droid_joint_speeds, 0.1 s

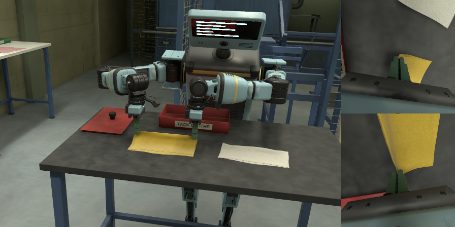R joints 115 61 -74 110 89 -100 -44, 489 -325 42, 1 0 -100, 100 3 1, 3. L joints 126 -1 -89 81 -86 92 -6, 483 -84 42, 0 -1 -100, 100 4 0, 3. Torso joints 332. Base. Camera 1711 5 578, -93 -14 -34, -17 99 4

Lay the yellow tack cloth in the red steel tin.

[0.28, -0.15, 0.19, -0.21, 0.21, -0.39, -0.02, 0.95, 0.28, -0.04, 0.23, -0.22, 0.22, 0.29, -0.13, 1.00, 0.000, 0.000, 0.000, 0.00]
